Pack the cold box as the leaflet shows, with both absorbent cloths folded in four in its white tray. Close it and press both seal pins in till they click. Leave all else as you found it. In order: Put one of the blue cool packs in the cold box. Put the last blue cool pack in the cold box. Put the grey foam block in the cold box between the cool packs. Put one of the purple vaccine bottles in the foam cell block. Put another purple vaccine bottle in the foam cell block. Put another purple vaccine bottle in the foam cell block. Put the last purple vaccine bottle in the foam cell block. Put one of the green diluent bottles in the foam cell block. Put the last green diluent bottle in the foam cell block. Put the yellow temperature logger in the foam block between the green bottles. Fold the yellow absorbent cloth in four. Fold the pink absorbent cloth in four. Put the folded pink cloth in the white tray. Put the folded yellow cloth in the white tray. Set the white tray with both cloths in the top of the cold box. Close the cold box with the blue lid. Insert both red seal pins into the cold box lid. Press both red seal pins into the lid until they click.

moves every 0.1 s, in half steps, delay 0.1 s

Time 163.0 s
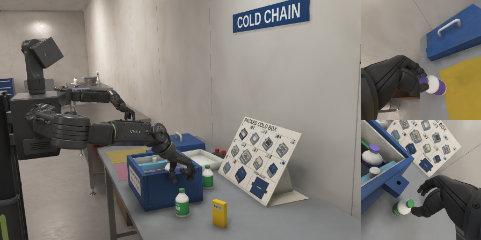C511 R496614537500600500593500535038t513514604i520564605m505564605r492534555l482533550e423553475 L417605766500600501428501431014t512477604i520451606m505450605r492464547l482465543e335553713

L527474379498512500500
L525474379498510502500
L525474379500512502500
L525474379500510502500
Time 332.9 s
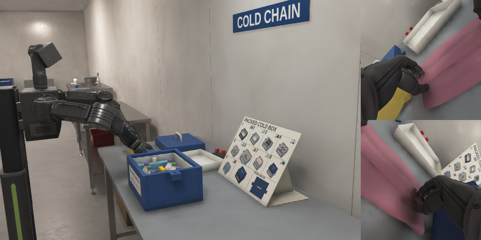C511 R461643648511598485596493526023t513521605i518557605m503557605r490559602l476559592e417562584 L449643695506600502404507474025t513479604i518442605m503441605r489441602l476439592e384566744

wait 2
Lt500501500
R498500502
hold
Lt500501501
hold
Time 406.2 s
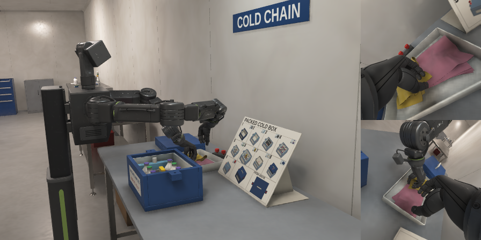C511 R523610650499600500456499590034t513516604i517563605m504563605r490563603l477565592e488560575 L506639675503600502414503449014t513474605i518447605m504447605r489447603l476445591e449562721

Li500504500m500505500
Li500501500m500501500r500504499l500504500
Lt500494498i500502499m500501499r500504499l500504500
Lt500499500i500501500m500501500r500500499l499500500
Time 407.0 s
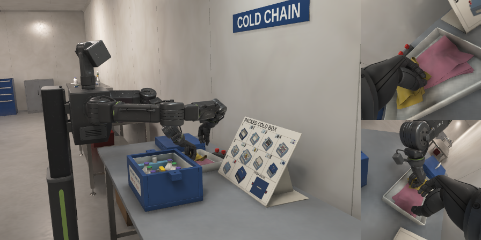C511 R523610650499600500456499590034t513516604i517563605m504563605r490563603l477565592e488560575 L506639675503600502414503449001t513466604i518452605m504453605r489455602l477454592e449562721

Ll500496500
Li500500501m500498501
hold
hold
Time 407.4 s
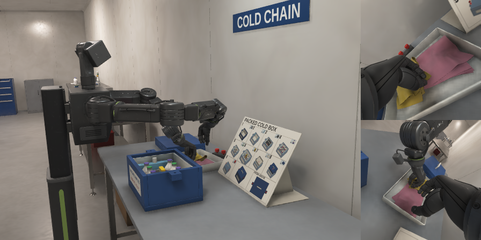C511 R523610650499600500456499590034t513516604i517563605m504563605r490563603l477565592e488560575 L506639675503600502414503449002t513468604i518453605m504453605r489453602l477451592e449562721

L498502502
L498504500
L496508501
L491508502
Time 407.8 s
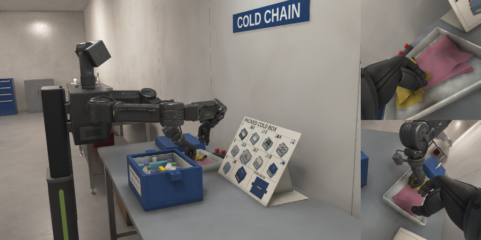C511 R523610650499600500456499590034t513516604i517563605m504563605r490563603l477565592e488560575 L506639675503600502414503449003t513469605i518453605m504452605r489452602l477451592e449562721

L487506504
L481502505
L478502506
L476500508e496494511
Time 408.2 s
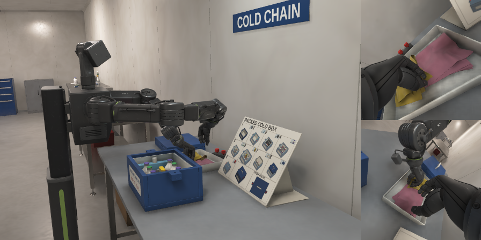C511 R523610650499600500456499590034t513516604i517563605m504563605r490563603l477565592e488560575 L505641675503600502414503449003t513469605i518453605m504452605r489452602l477451592e449563722

L476500508e496494509
L477498506e496494509
L480492506e496494509
L485484505e496486511
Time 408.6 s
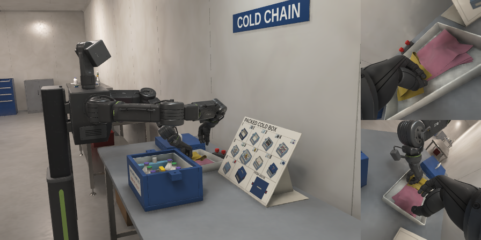C511 R523609650499600500456499590034t513516604i517563605m504563605r490563603l477565592e488560575 L501641676503600502414503449003t513469605i518453605m504452605r489452602l477451592e448562723

L491472504
L495464503
L497462504
L498470502
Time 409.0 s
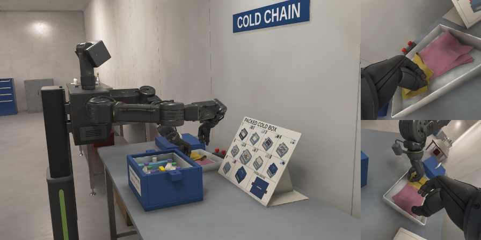C511 R523610650499600500456499590034t513516604i517563605m504563605r490563603l477565592e488561575 L500636677503600502414503449003t513469605i518453605m504452605r489452602l477451592e448559725

L500480502
hold
hold
hold
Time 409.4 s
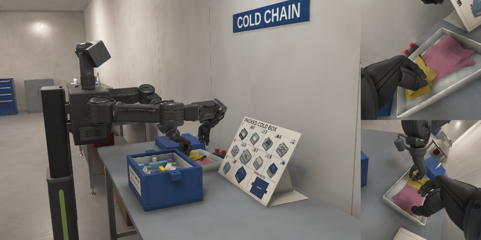C511 R523610650499600500456499590034t513516604i517563605m504563605r490563603l477565592e488561575 L500633677503600502414503449003t513469605i518453605m504452605r489452602l477451592e447557726

L507496507500502500500t500501500i500498500m500499500r500498500l500499500
L518494514
L534492523498502502500t500501500
L547490529498504502500l500499500
L557488533498504502500e500494500
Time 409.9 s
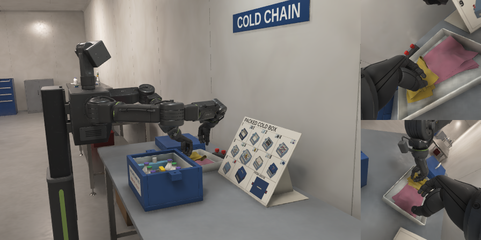C511 R523609650499600500456499590034t513516604i517563605m504563605r490563603l477565592e488561575 L504632679502600501413502450005t513470605i518451605m504451606r489451602l477450592e447557727

L558488535498504502500
L557490533500504502500
L553494532500504502500
L549500530500506500500
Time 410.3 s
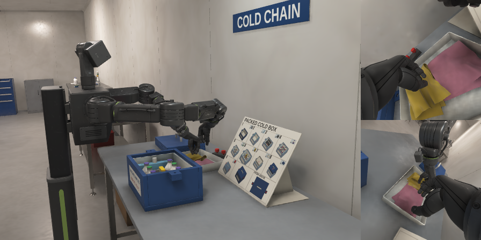C511 R523610650499600500456499590034t513516604i517563605m504563605r490563603l477565592e488560575 L513631684500600500412500452005t513470605i518451605m503451606r489451602l477449592e447556727

L546506525
L537514521498504498500
L526520515500504500500
L515528509
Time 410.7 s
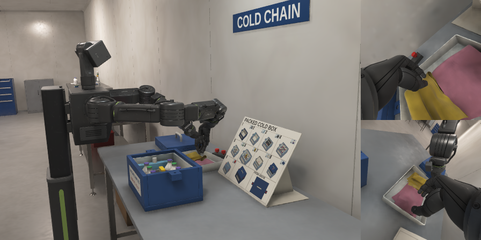C511 R523610650499600500456499590034t513516604i517563605m504563605r490563603l477565592e488560575 L521632689500600500411500455006t513470605i518451605m504451606r489450602l477449592e448559726

L507532505
L501532504500500498500
L500528502
L500520502e501512492
